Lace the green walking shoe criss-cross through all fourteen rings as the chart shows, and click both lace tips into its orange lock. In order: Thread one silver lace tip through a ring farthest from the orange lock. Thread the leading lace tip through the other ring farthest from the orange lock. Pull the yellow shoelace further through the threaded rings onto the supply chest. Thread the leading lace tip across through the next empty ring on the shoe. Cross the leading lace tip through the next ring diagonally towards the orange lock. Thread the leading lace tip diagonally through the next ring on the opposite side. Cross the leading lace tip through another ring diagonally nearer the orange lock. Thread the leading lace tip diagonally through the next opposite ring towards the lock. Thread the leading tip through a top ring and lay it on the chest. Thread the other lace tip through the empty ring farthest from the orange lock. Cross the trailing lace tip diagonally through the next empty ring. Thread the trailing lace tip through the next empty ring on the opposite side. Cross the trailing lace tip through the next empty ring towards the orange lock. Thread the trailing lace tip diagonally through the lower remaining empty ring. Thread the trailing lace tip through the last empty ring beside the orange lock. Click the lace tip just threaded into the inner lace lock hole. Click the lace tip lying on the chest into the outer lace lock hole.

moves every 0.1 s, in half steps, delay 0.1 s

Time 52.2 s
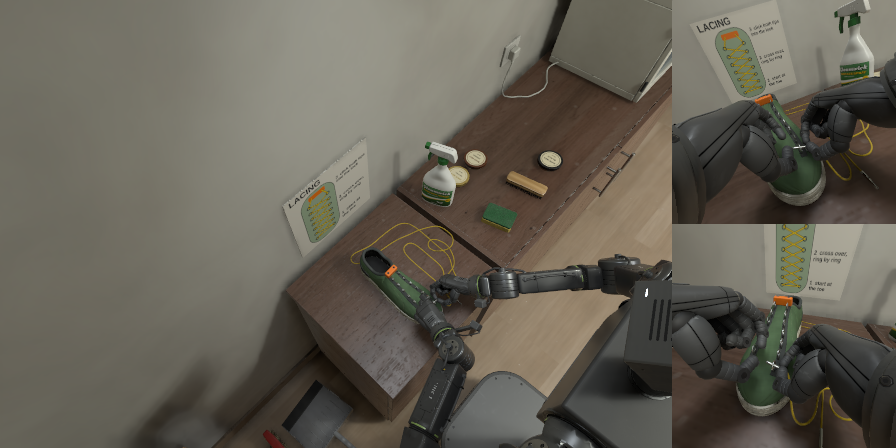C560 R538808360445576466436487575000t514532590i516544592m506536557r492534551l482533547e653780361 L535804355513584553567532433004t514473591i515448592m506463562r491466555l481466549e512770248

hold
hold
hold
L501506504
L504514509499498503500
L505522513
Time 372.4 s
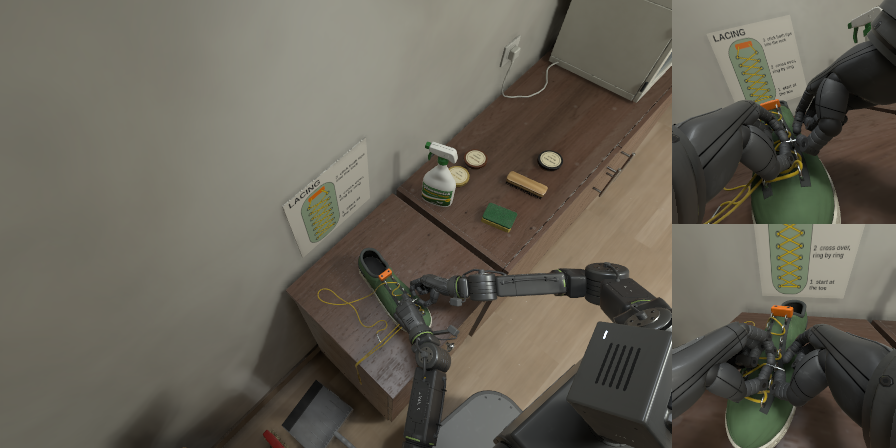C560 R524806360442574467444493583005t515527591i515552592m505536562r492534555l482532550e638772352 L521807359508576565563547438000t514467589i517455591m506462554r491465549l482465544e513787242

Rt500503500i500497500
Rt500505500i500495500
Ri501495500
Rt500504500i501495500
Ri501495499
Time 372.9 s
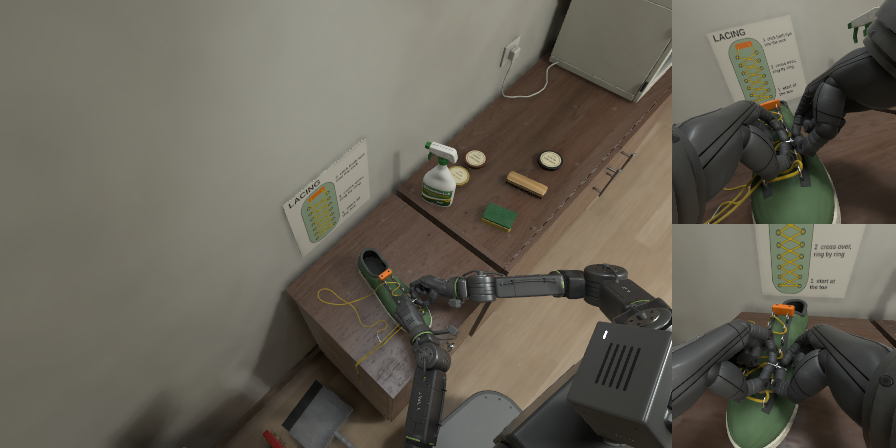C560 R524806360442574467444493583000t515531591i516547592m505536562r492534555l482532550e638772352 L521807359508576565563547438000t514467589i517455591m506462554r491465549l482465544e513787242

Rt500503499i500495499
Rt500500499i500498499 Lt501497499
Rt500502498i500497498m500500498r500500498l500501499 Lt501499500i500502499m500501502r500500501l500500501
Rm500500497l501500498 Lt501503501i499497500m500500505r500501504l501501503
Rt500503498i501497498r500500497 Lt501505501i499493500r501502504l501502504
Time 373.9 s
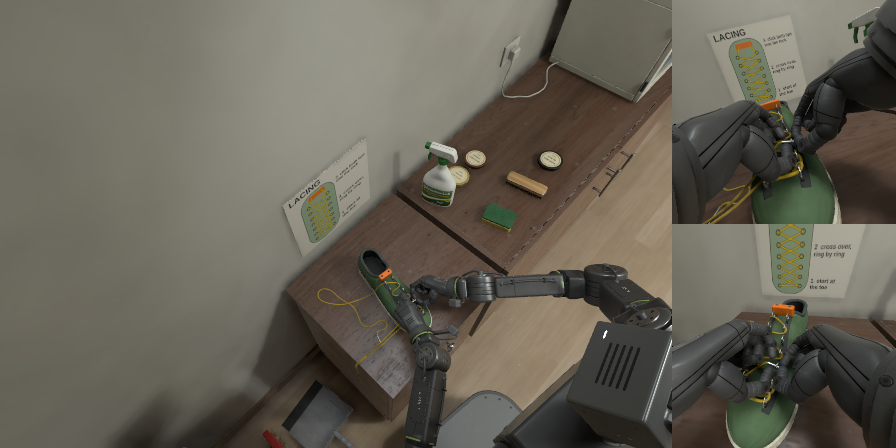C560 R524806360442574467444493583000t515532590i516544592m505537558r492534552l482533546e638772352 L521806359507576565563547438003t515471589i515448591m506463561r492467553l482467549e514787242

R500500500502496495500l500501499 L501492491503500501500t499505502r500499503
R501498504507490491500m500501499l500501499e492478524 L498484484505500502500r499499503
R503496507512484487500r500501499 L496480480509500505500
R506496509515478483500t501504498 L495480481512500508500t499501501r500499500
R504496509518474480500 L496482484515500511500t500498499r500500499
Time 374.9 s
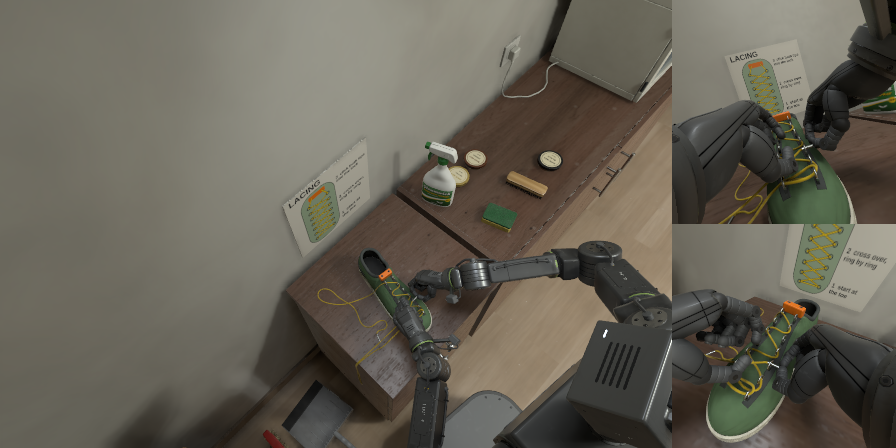C560 R525806363466589469425495566000t515532591i516544592m506537555r492535549l482535544e632760364 L519801354501567574558560445005t515474590i515448591m506464563r491466556l482467550e517788235

R504494509
hold
hold
hold
hold
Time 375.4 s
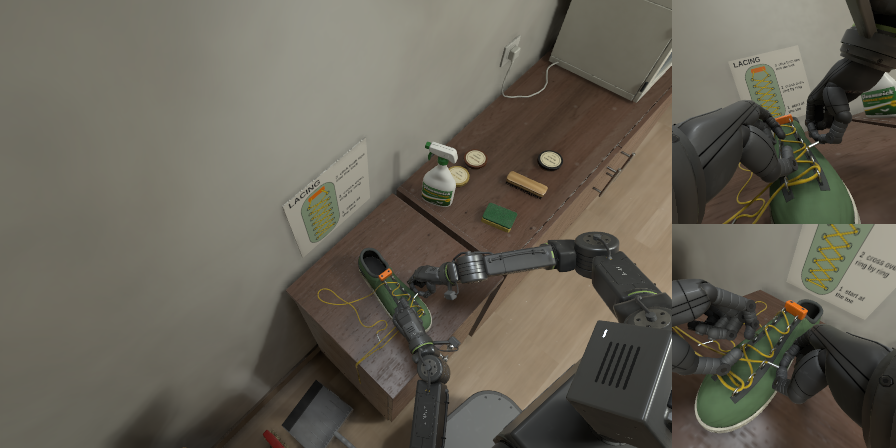C560 R526805364473592470421497562000t515532591i516544592m506537555r492535549l482535544e631757366 L519801354500566575557562446005t515473591i515448591m506464563r491466556l482467550e517788234

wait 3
R501500497
hold
hold
R501500497503500501500 L501494497
R501502497503500503500 L499488498
R501502497504500505500 L500478500e481496505
R501502497502500506500 L501472502499502498500
R501500504502500506500 L498476505500506494500
R504498509 L497484510498510490500
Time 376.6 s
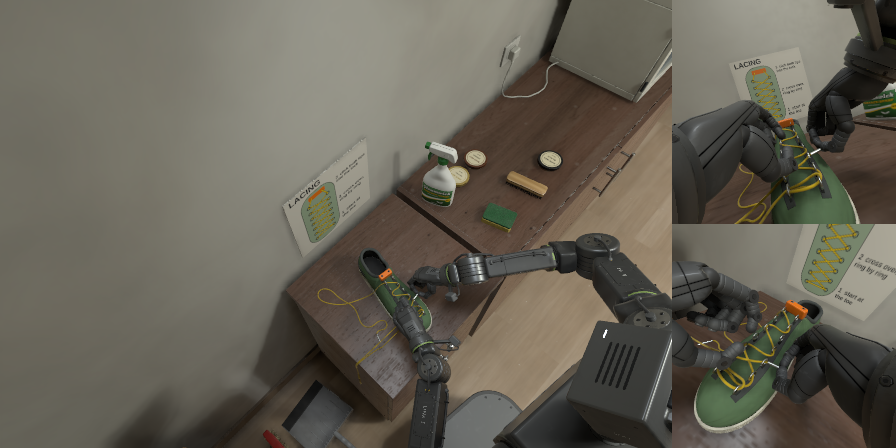C560 R526806364472592472421495561000t515532591i516544592m506537555r492535549l482535544e632758365 L519798354501566575557562446005t515473591i515448591m506464563r491466556l482467550e515787235

R506496515 L496492512500512489500
R507494517500502500500 L497498514497512488500
R510492515501506497500 L495502515499514487500
R511490511502512495500 L497502514499514487500
R513486506505522491500e502500499 L495502515499514487500
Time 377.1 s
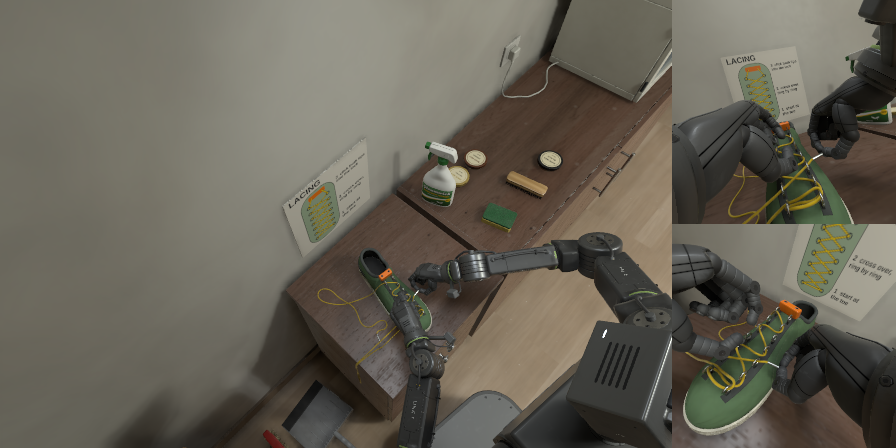C560 R527805367470592473422494563000t515532591i516544592m506537555r492535549l482535544e633757366 L519797357513566574557556440005t515473591i515448591m506464563r491466556l482467550e508784238

R514482503506530489500 L494504513497514488500
R515480500508536488500 L494502513497512488500
R515480500508536488500 L495502510498510490500
R513482499506532489500 L497500508499508492500
R510484498505526491500 L498500505500506494500
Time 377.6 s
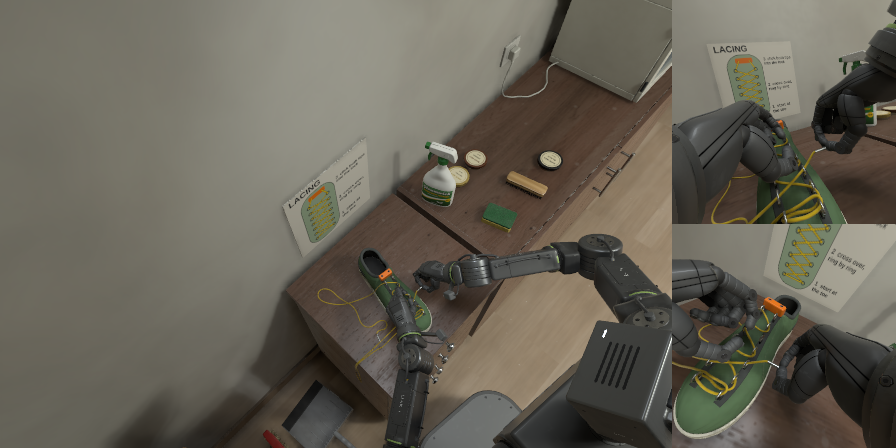C560 R530802369473595483437496577000t515532591i516544591m506537555r492535549l482535544e632759364 L518797360524566572556551435005t515473591i515448591m506464563r491466556l482467550e502782241

R507490497504518494500
hold
hold
R502498499
L502498499
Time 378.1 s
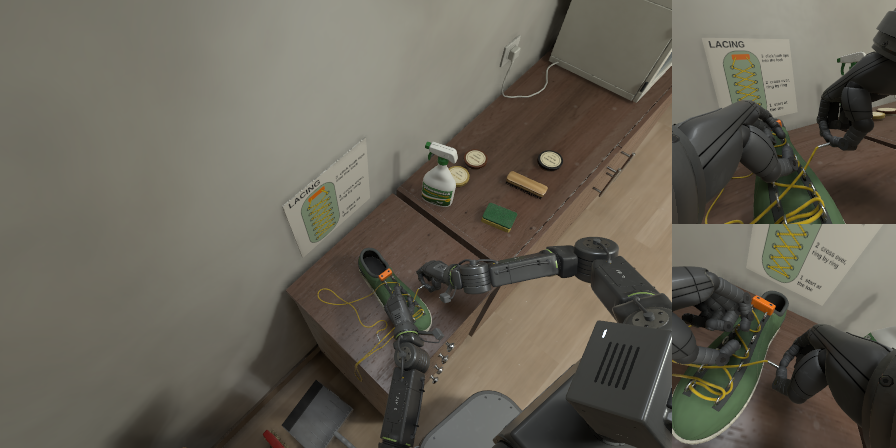C560 R531800369474596487445496583000t515532591i516544591m506537555r492535549l482535544e631760364 L518798361527565571556549433005t515473591i515448591m506464563r491466556l482467550e501781241

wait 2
L519500503500504500500
L534502510499508503500
L550504519499510503500
L553508525500510504500
L544514526
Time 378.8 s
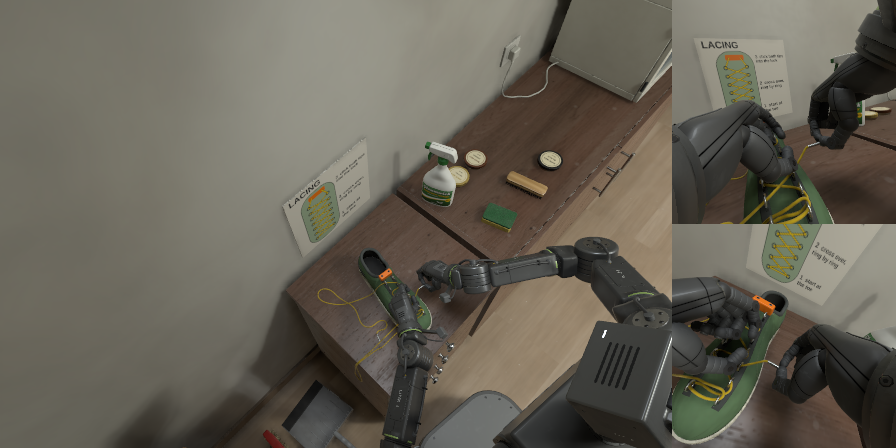C560 R531800369474596487445496583000t515532591i516544591m506537555r492535549l482535544e631760364 L522798363529566570553550431005t515473591i515448591m506464563r491466556l482467550e502782243

L530516523
L517512515500502500500
hold
hold
Lt500498500i500502500
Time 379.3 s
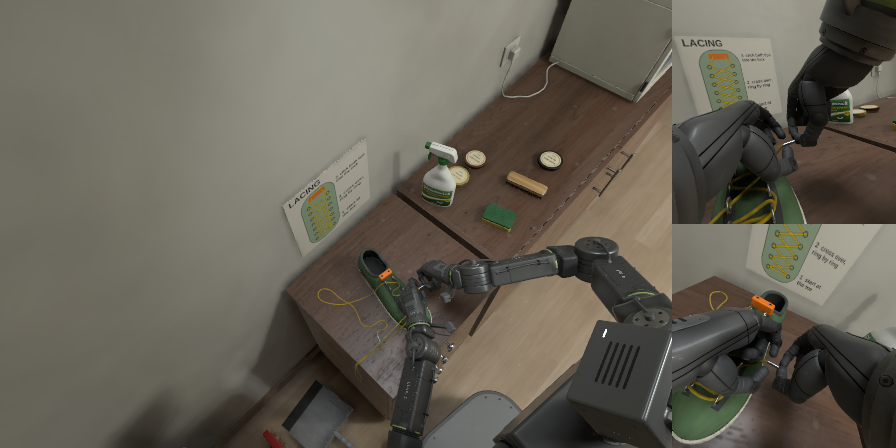C560 R531800369474596487445496583000t515532591i516544591m506537555r492535549l482535544e631760364 L528801367530566569551550430005t515473591i515448591m506464563r491466556l482467550e506783248

Lt500496500i501505500
hold
Lt500497500i501505500
Lt500497500i500505500
Lt500497500
Lt500497500i500504500
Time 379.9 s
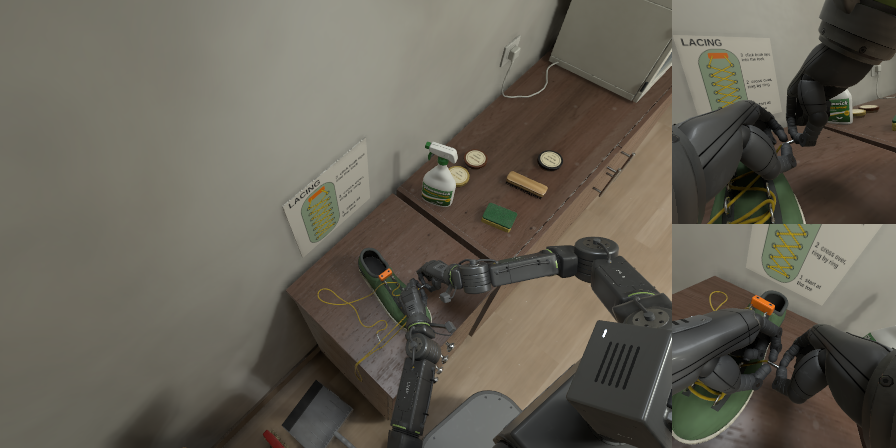C560 R531800369474596487445496583000t515532591i516544591m506537555r492535549l482535544e631760364 L528801367530566569551550430000t515468591i516454592m506464563r491466556l482467550e506783248

Lt500496500i500499500
Lt500500499i500501499
Lt501498498i501504498m500500499r500500499l501500499
Rt499503498i500497498 Lt500497497i501506497m500500497r500500497l501500498
Rt500501499i500499499
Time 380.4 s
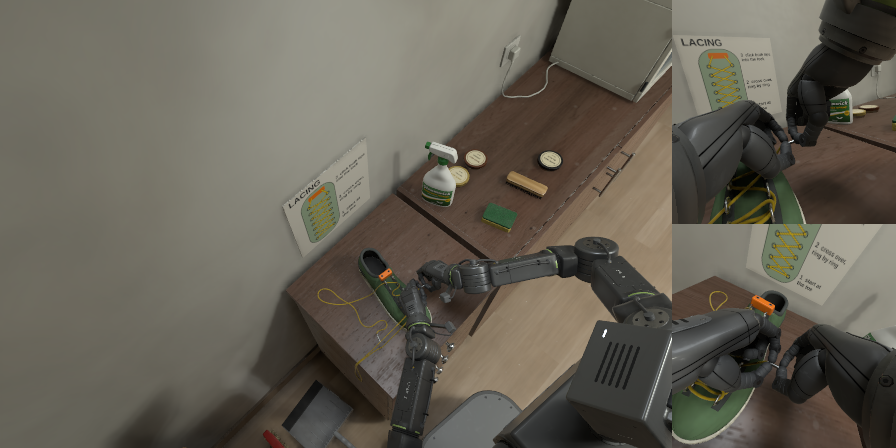C560 R531800369474596487445496583000t515532591i516544591m506537555r492535549l482535544e631760364 L528801367530566569551550430000t515467591i516455592m506464563r491466556l482467550e506783248

Rt500499500i500501500 Lt500496498m500500497l500500498
Ri500502500 Lm500500497r500500498l500500498
Rt500498500i500503500 Lr500500498
Rt500497500i499503500 Lm500500497r500500498l501499498
Rt500495500i499506500m500500501r500500501l500500501 Lt500497498i500503498r500500498
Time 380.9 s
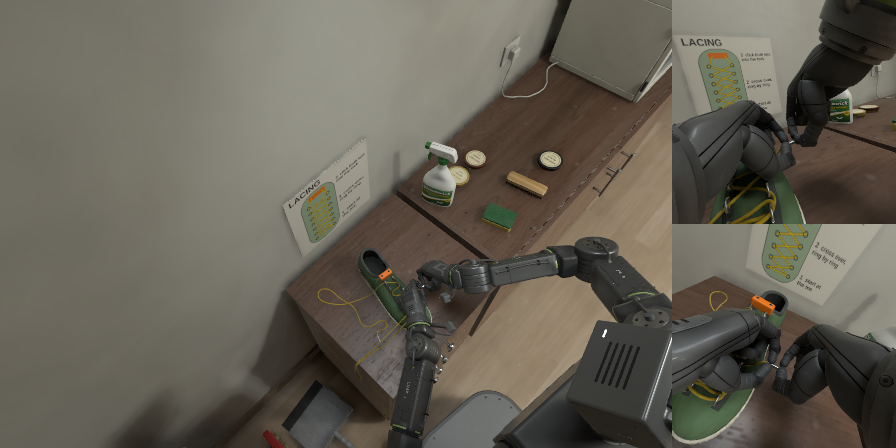C560 R531800369474596487445496583000t515530591i516546591m506537554r492535549l482535544e631760364 L528801367530566569551550430000t515468591i516456592m506463558r491466552l482467547e506783248

Rm500499504r500499504l500500502 Lt500497499r500499498l500499499
Rt500498500m500499505l500500503 Lr500499499
Rm500499506r500500503l501499504 Lm500500501
Rr500500502
Rr500500502l500500502
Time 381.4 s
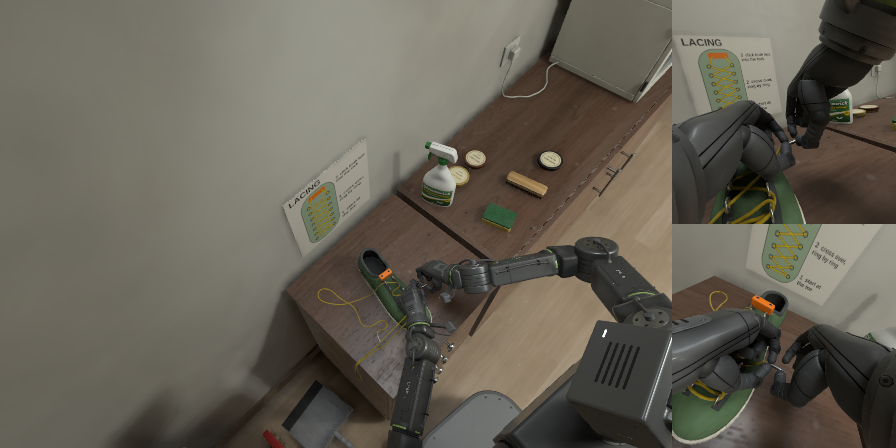C560 R531800369474596487445496583005t515527591i515551591m506536560r492534553l482534548e631760364 L528801367530566569551550430000t514468591i516456592m506464556r492466550l482466545e506783248

Rl500500501
Rm500501501r500500502
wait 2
R511484502501500502500l500499501 Li501503498
R521472505500500506500 L499496498
R525464499503498514500 L497480497504500505500
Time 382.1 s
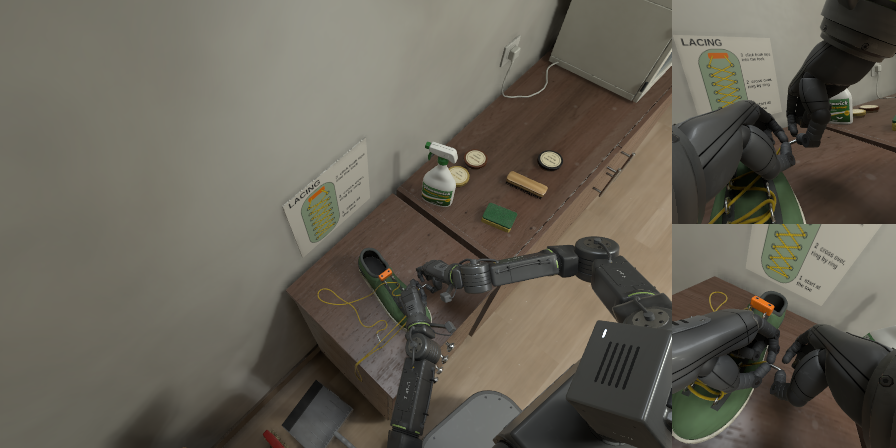C560 R532799369473596488445495583005t515527591i515551591m506537562r492534555l482533550e633759364 L528801367530566569551550430000t514467591i516456592m506464557r492466550l482466545e506783248

R524464491504498522500 L494458496507498508500t500497498
R522466480506498528500 L492430497513498512500i500504498m500500499e485492500
R521468477507498529500 L492408497517498515500e479490502
R518470476508496531500 L494390500520500518500e472484511
R518470476508496531500 L500378504522502517500t501496498e467480519
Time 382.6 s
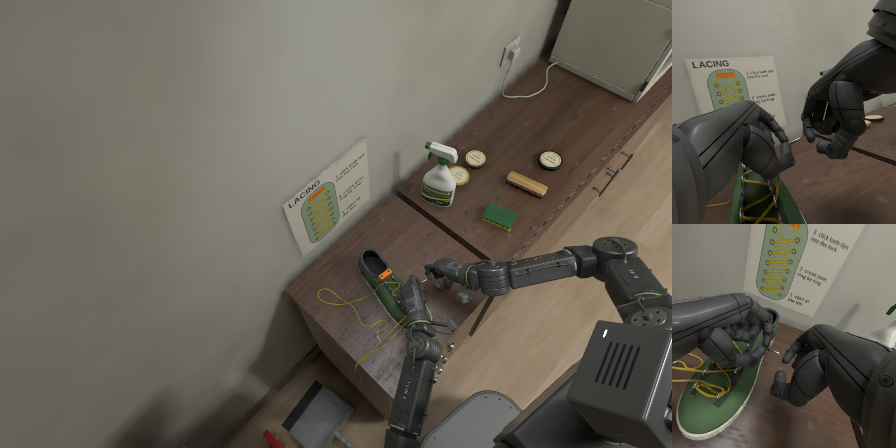C560 R536792367457590491445482582005t515527591i515551591m506537562r492534555l482533550e643759362 L526787367524562574547559435000t514468591i516456592m506463556r492466550l482466545e503782248

R517472478506498528500 L506366510523506515500r500499499e463474532
R514476482505498524500 L512360515524508512500l500500499e460468541
R510484487 L515356516524510512500m500499499
L517356515524510512500
R502496495501500504500 L517356515522512513500r500500499
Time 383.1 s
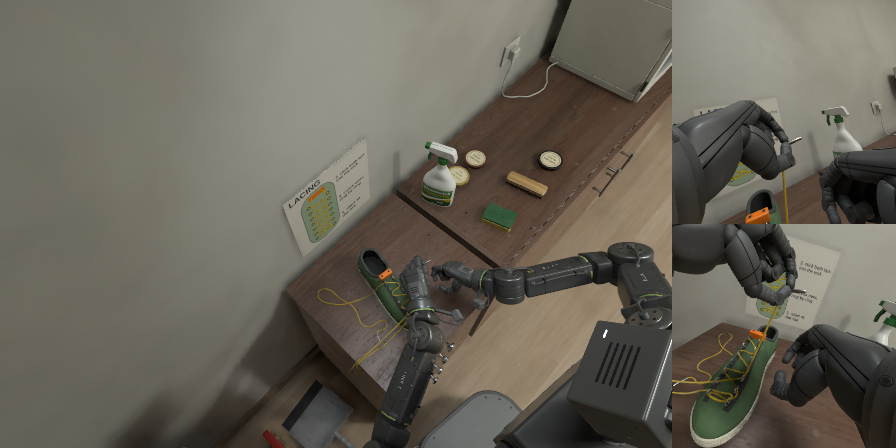C560 R538787364445583494448471580005t515527591i515551591m506537562r492534555l482533550e650760359 L528759370523552582538573443000t514468591i516456592m506463555r492465549l482466544e495775256

R501498497 L515356516521512511500
L515354516523512510500t501495498e462444562
L515354516523510510500m500500499e465438565
L517354515524510512500e467434564
L517354515522510513500i501505497e470430566
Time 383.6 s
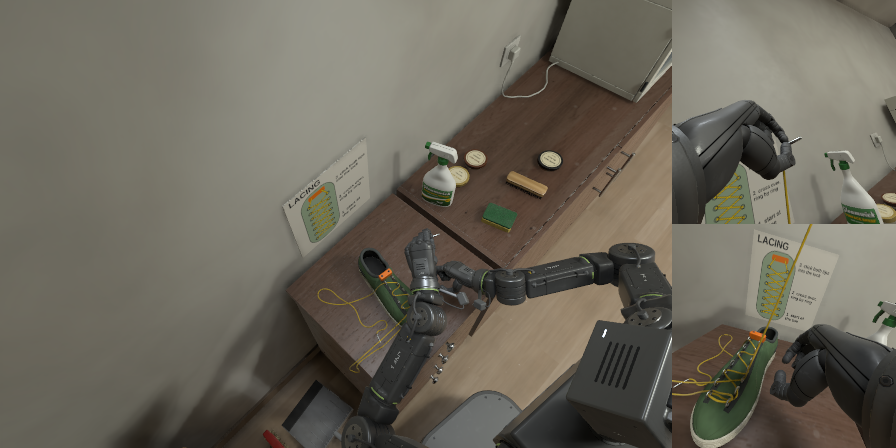C560 R538787364444583494448471580005t515527591i515551591m506537562r492534555l482533550e650760359 L531730374526541588528584453000t514468591i516456592m506462554r492465549l482466544e488764268

L514354514521510511500e474424564
L511354511519508510500e475418561
L509352507517504511500e477412556
L508352503516502509500e480406553
L504350499514498508500
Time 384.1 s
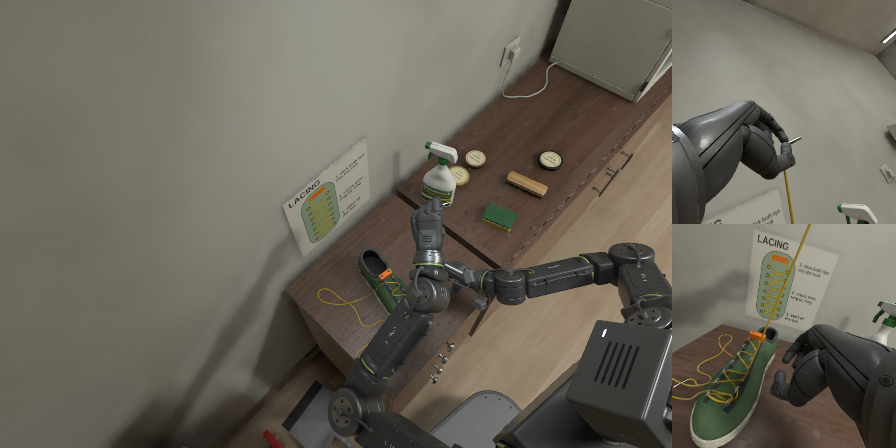C560 R538787364444583494448471580005t515527591i515551591m506537562r492534555l482533550e650760359 L534700377527531591519591463000t515468591i516456592m506463554r492465549l482466544e483747281

L502350495510496505500
L499350492506494504500
L498352490504492505500e492384535
L497350488504490505500e496380529
L497350486506490504500e503380525
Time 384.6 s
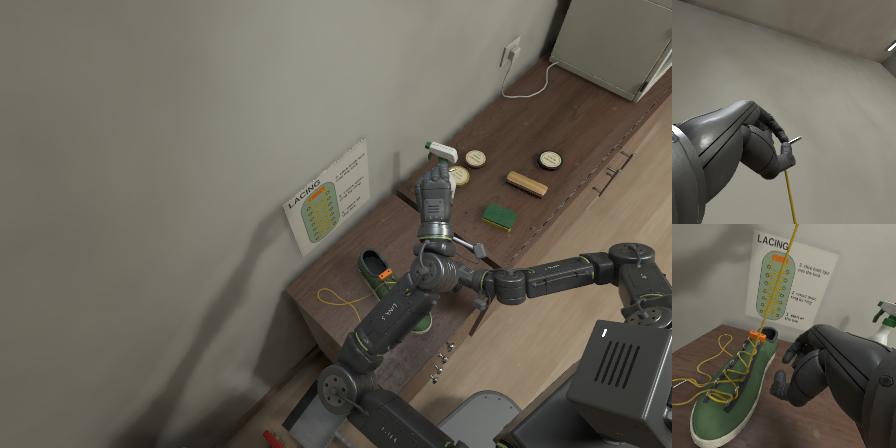C560 R538787364444583494448471580005t515527591i515551591m506537562r492534555l482533550e650760359 L533673377523528593517593468000t515468591i516456592m506463554r492465549l482466544e481730288

L497350486506490504500
L497352486506490504500
L495352487503490503500
L497352486503490503500e529386508
L495356487503490503500e530390499
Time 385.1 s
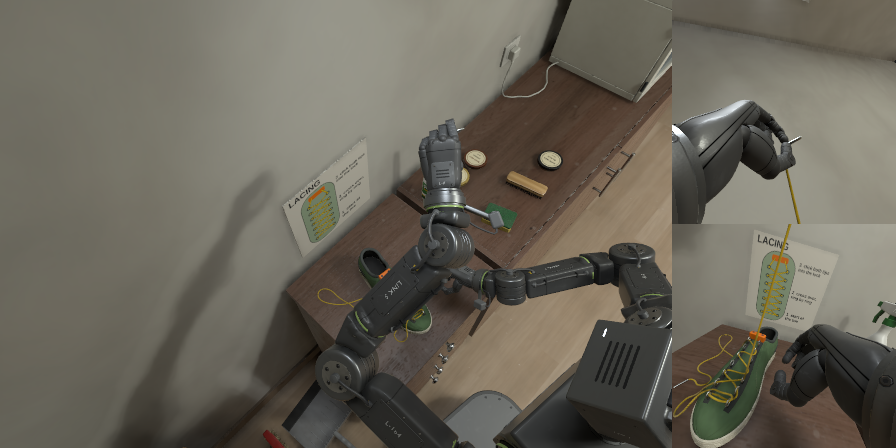C560 R538787364444583494448471580005t515527591i515551591m506537562r492534555l482533550e650760359 L532641375515526595517594471000t515468591i516456592m506463554r492465549l482466544e484702292

L497362486506490504500e535396497
L495372487
L497384488505492502500
L496396491
L496406491503492503500
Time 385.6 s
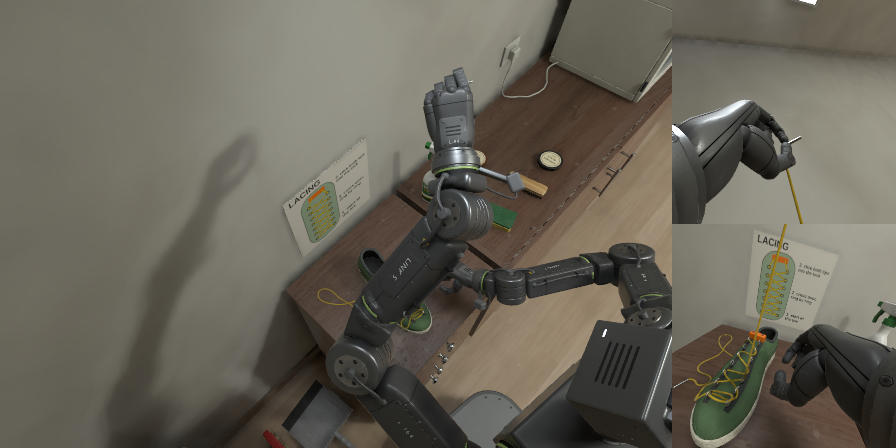C560 R538787364444583494448471580005t515527591i515551591m506537562r492534555l482533550e650760359 L531615374510524597516595474000t515468591i516456592m506463554r492465549l482466544e492682291

L496414491
L496420491503494503500
L498426490504494500500
L499436492
L499456492503496501500
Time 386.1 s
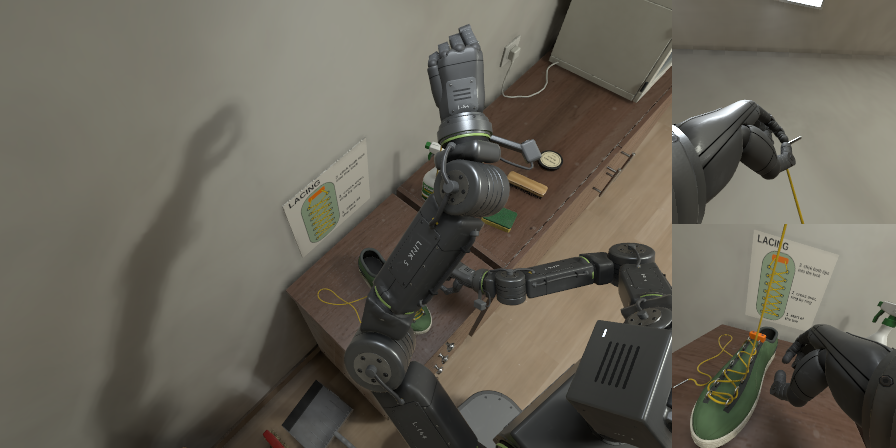C560 R538787364444583494448471580005t515527591i515551591m506537562r492534555l482533550e650760359 L530600373506523597516596476000t515468591i516456592m506463554r492465549l482466544e500671290

hold
hold
hold
L499498496
hold
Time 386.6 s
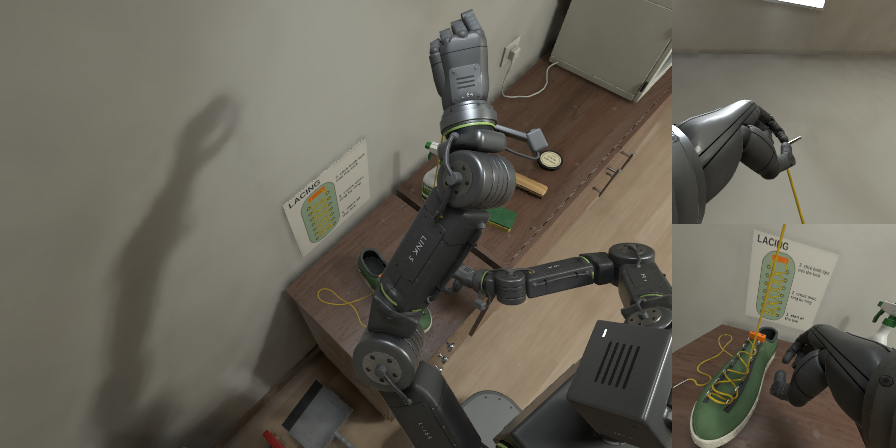C560 R538787364444583494448471580005t515527591i515551591m506537562r492534555l482533550e650760359 L530597373505523597515596477000t515468591i516456592m506463554r492465549l482466544e502669290

hold
hold
hold
hold
hold
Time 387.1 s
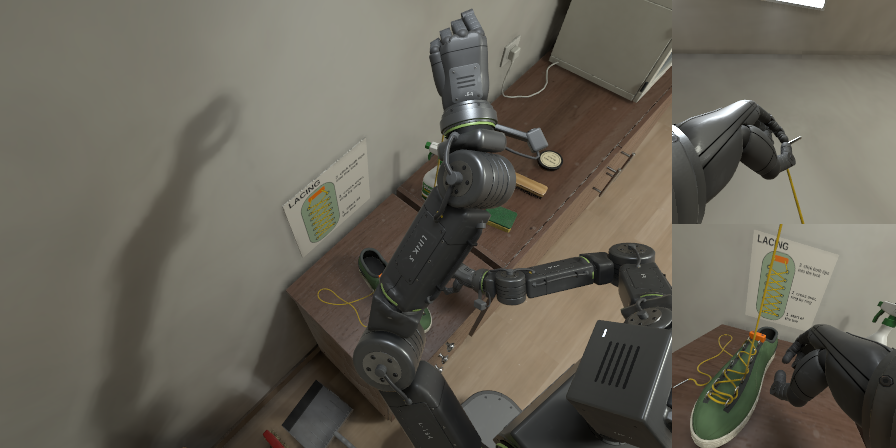C560 R538787364444583494448471580005t515527591i515551591m506537562r492534555l482533550e650760359 L530597373505523597515596477000t515468591i516456592m506463554r492465549l482466544e502669290

hold
hold
hold
hold
L497500493
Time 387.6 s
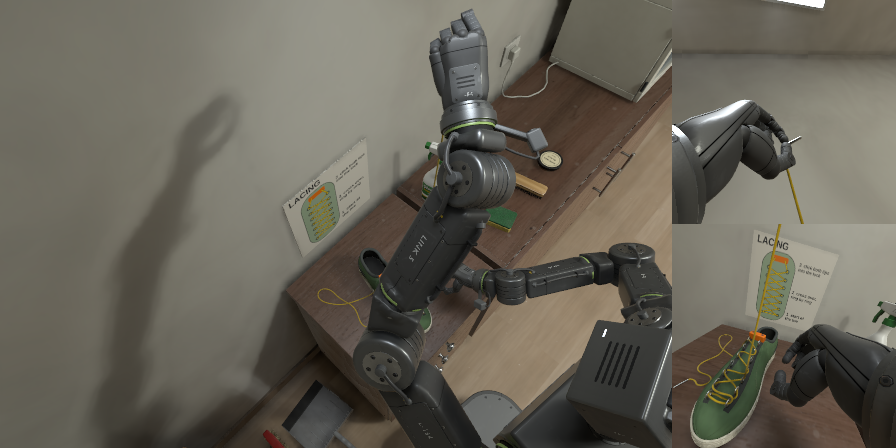C560 R538787364444583494448471580005t515527591i515551591m506537562r492534555l482533550e650760359 L530597373505523597515596477000t515468591i516456592m506463554r492465549l482466544e502669290

L485500482e482502488
L467502466
L438504440
L415508420
L398510405
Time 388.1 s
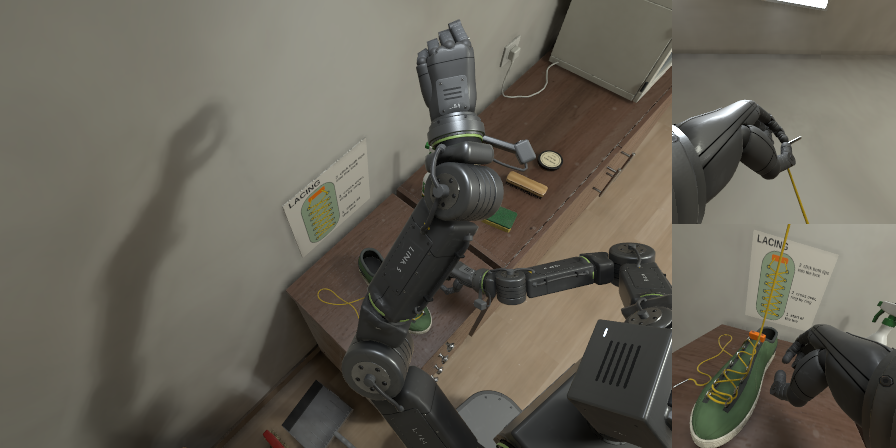C560 R539787364444583494448471580005t515527591i515551591m506537562r492534555l482533550e650760359 L522597366504522597515596477000t515468591i516456592m506463554r492465549l482466544e494671285

L392512400
L391512397e421538425
L392512399e428536421
L392516399497498499500e436536418
L392520399497496497500
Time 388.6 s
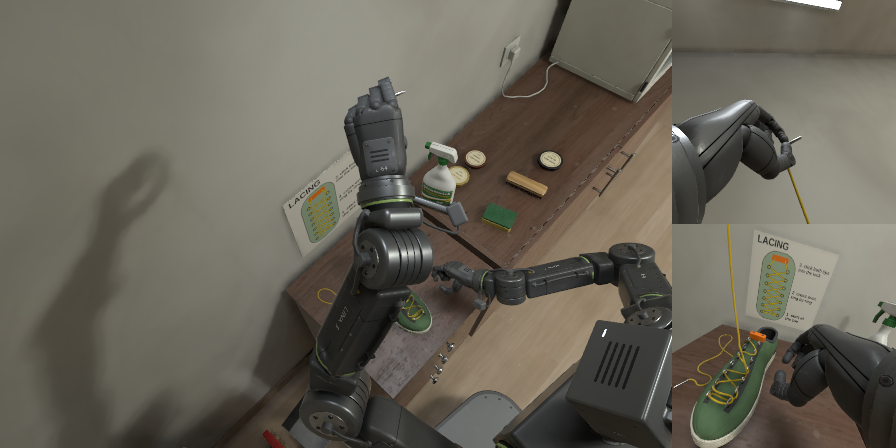C560 R538787364444583494448471580005t515527591i515551591m506537562r492534555l482533550e650760359 L500600347504522597516596478000t515468591i516456592m506463554r492465549l482466544e478679271

L393528402494492496500
L394536404491488495500
L394544410488484492500
L397550412486480491500
L399558417484476487500
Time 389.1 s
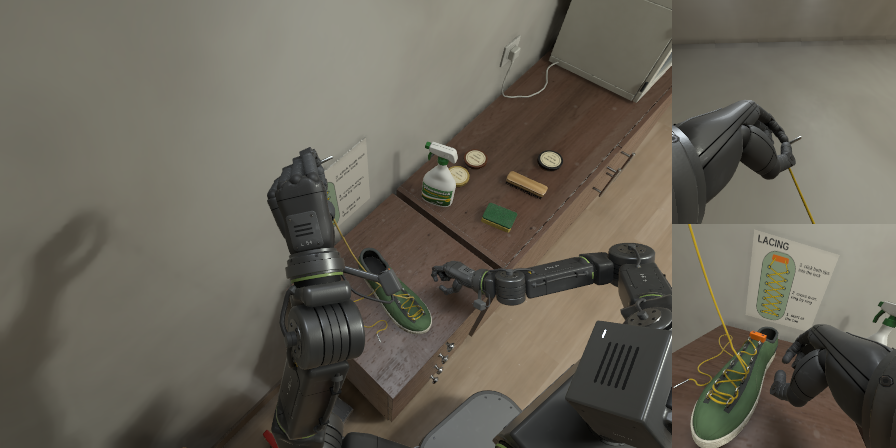C560 R538787363444583494448471580005t515527591i515551591m506537562r492534555l482533550e650760359 L477608328497528596522594474000t515468591i516456592m506463554r492465549l482466544e469687255

L402564420482474486500e478534416
L405576428478472483500
L411584432476470482500
L422598443475472480500
L432612453472476479500
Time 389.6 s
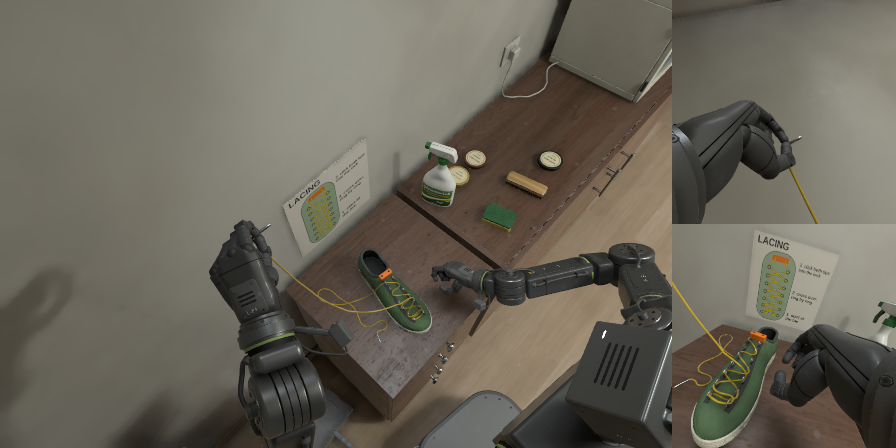C560 R538787363444583494448471580005t515527591i515551591m506537562r492534555l482533550e650760359 L459622315484540590536587468000t515468591i516456592m506463554r492465549l482466544e465693242

L451624468472480479500
L469632482472486479500
L489638498474492478500
L502642510476496477500e507544435
L511642517477500479500
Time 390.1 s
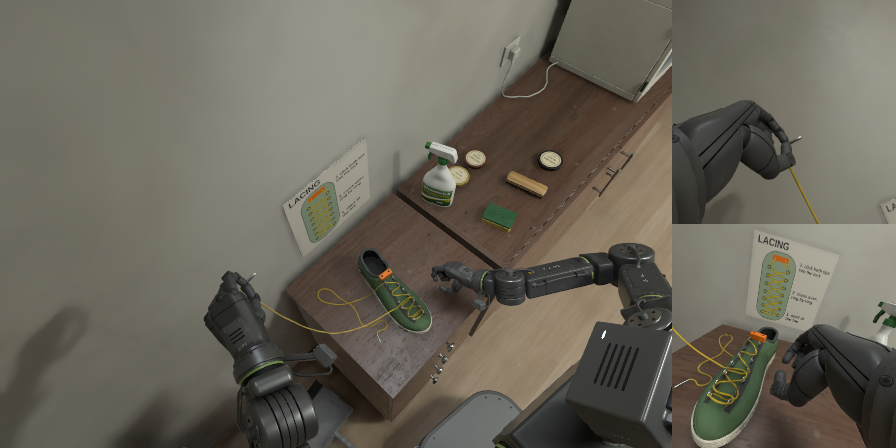C560 R538787363444583494448471580005t515527591i515551591m506537562r492534555l482533550e650760359 L450652311482559579554573457000t515468591i516456592m506463554r492465549l482466544e464706225

L516642519477500479500
L520642522479502478500
L520642522479502478500
L520642524479502478500
L520640522479502478500
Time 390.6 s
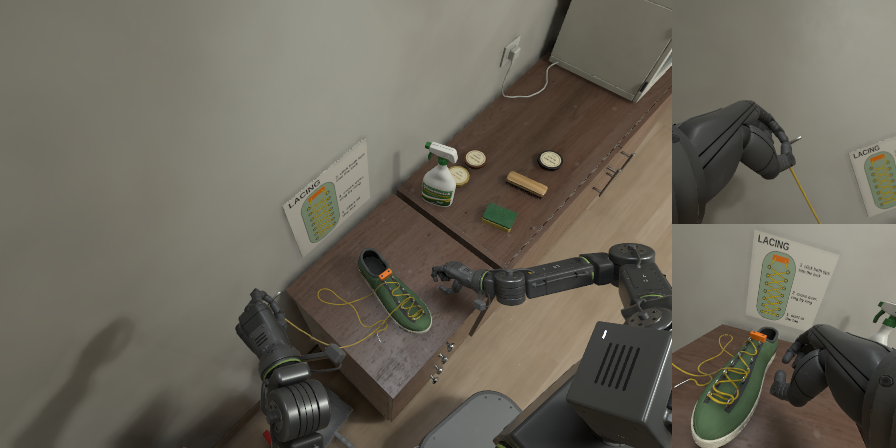C560 R538787363444583494448471580005t515527591i515551591m506537562r492534555l482533550e650760359 L453681315492572569563557448000t515468591i516456592m506463554r492465549l482466544e467712214

L520642522477502479500
L520642522479502478500
L520642522479502478500
L520642524479502480500
L522642524480504482500
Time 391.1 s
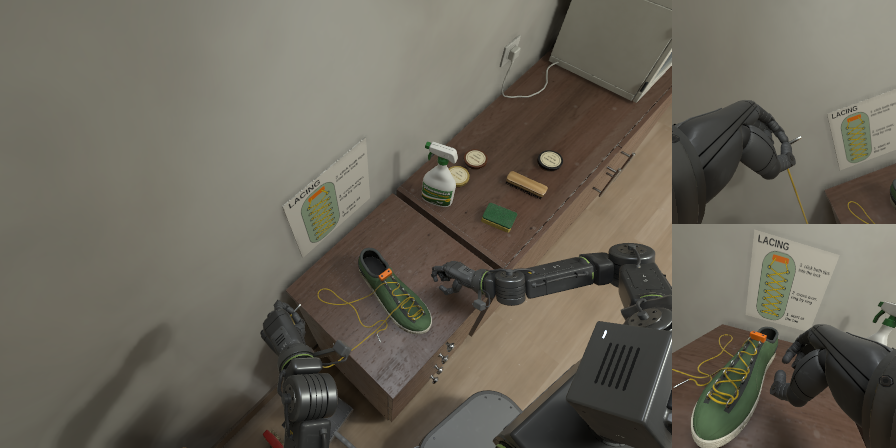C560 R538787363444583494448471580005t515527591i515551591m506537562r492534555l482533550e650760359 L457708319503581559569541440000t515468591i516456592m506463554r492465549l482466544e468715211

L525642525483504483500
L527640526486506486500
L532640526489506489500e496526512
L536640527493508492500
L538638526496510495500
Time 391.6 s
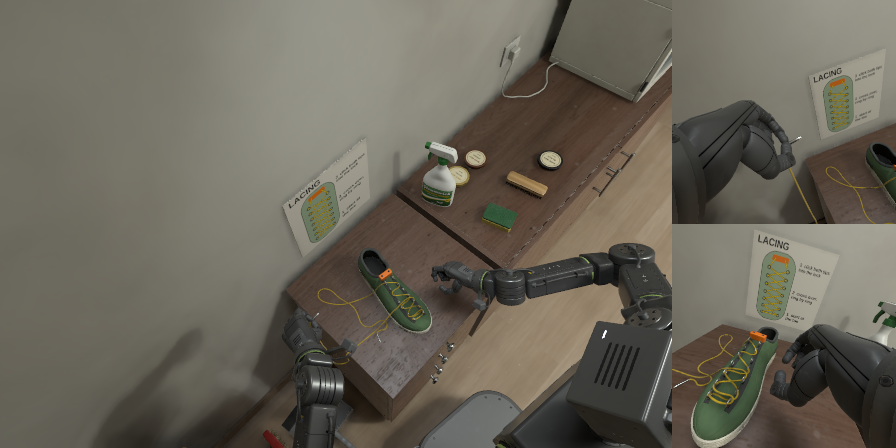C560 R538787363444583494448471580005t515527591i515551591m506537562r492534555l482533550e650760359 L463740325514586549570527434000t515468591i516456592m506463554r492465549l482466544e468721213

L541638527499512498500
L543638528502514499500
L546638529503514501500
L548638530503514503500
L549634532505514502500
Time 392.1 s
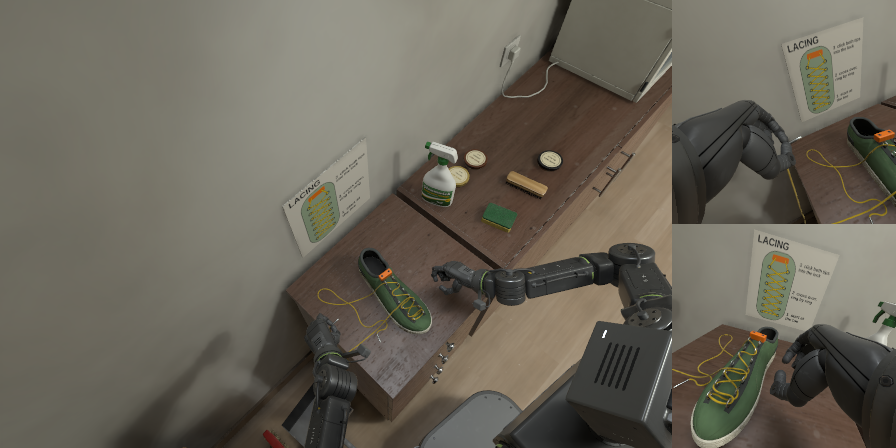C560 R538787363444583494448471580005t515527591i515551591m506537562r492534555l482533550e650760359 L470765330519586548565526428000t515468591i516456592m506463554r492465549l482466544e468729217

L554632535506514500500
L563626540508514493500
R499500498 L571618545510514487500e527590547
R485500495507500502500 L582608552512514480500e534592553
R469500493514500503500 L591598557513512478500e541592555
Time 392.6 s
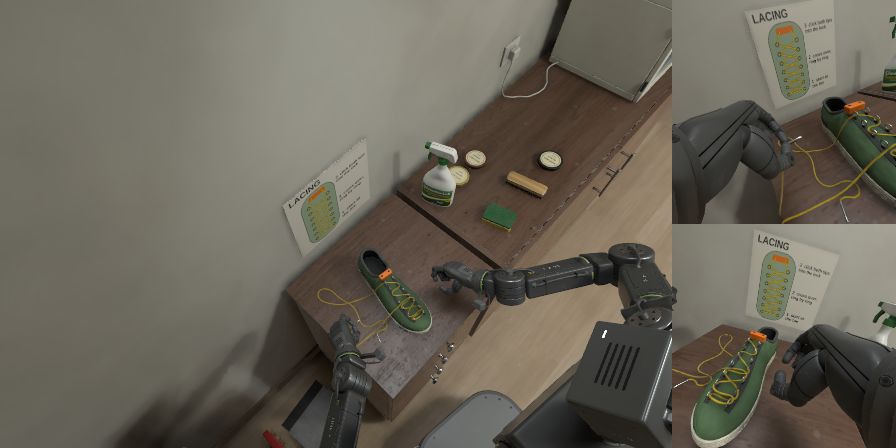C560 R538787363444583495448470580005t515527591i515551591m506537562r492534555l482533550e649760359 L484793340529581551558528423000t515468591i516456592m506463554r492465549l482466544e472750226

R446502487525502503500 L591580557513510478500
R429504483531502503500e423546483 L586562555510508481500
R418516476534502504500e411552475 L575542548
R416528473532502505500e412550468 L564526544
R431540473 L555514536501500497500
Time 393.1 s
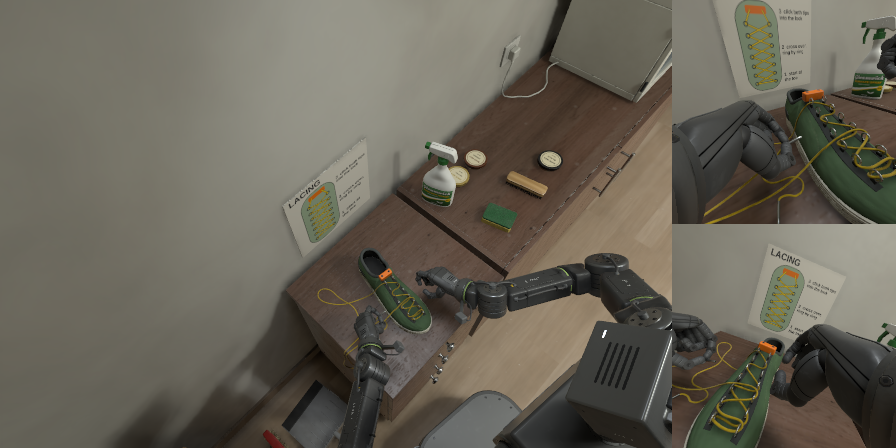C560 R525789362443582509449456574005t515527591i515551591m506537562r492534555l482533550e639767356 L499805350540574553556525422000t515468591i516456592m506463554r492465549l482466544e480762235

R454544475 L546508529
R476532482 L531504520
R489518489503500501500
L508498503
hold
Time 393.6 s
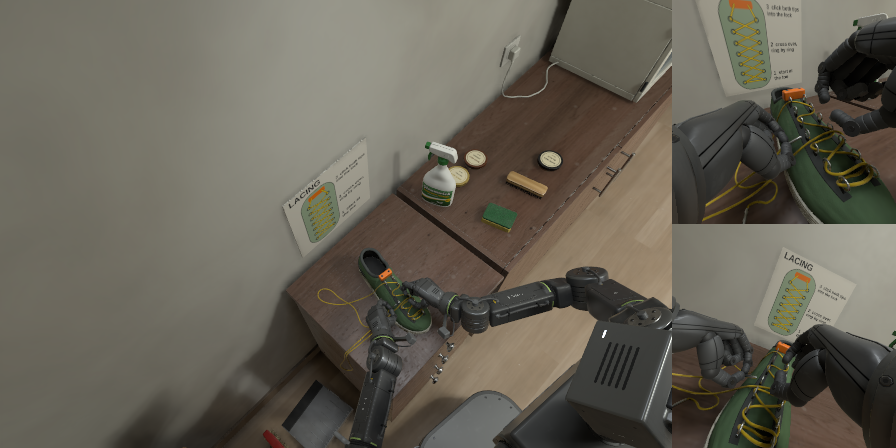C560 R517796358442580516450450571005t515527591i515551591m506537562r492534555l482533550e629774351 L506807354541574553557525422000t515468591i516456592m506463554r492465549l482466544e485768240

L502498499
hold
hold
hold
R504498500
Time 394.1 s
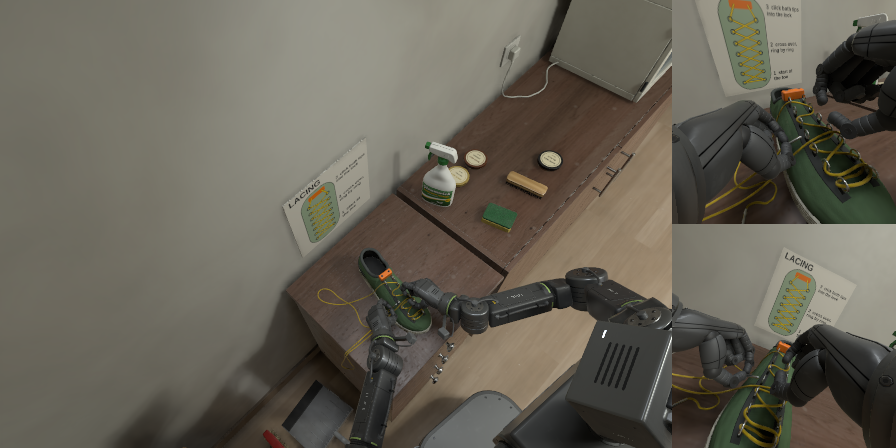C560 R517796358442580516450450571005t515527591i515551591m506537562r492534555l482533550e629774351 L506807354541574553557525422000t515468591i516456592m506463554r492465549l482466544e485768240

hold
hold
hold
hold
hold
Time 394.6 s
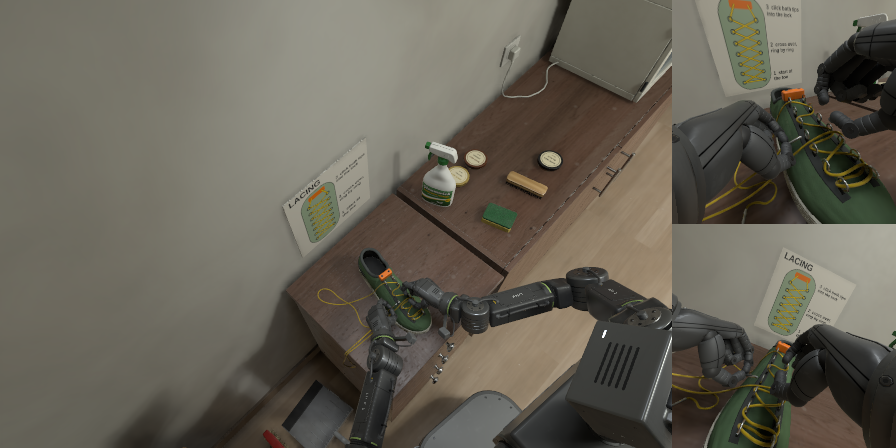C560 R517796358442580516450450571005t515527591i515551591m506537562r492534555l482533550e629774351 L506807354541574553557525422000t515468591i516456592m506463554r492465549l482466544e485768240

hold
hold
hold
hold
hold
